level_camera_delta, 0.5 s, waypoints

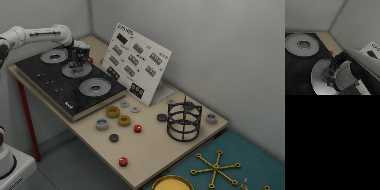R -355 1094 1685, -1 100 -2, 41 2 91, 34, tips 22 40 176, 34 96 178, 9 95 178, -14 60 79, -31 59 72. Base. Camera 1187, 0 61 79, 100 0 0

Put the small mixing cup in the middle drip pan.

R500509500500500500498t500500500i500500500m500500500r500500500l501500501 B500500500
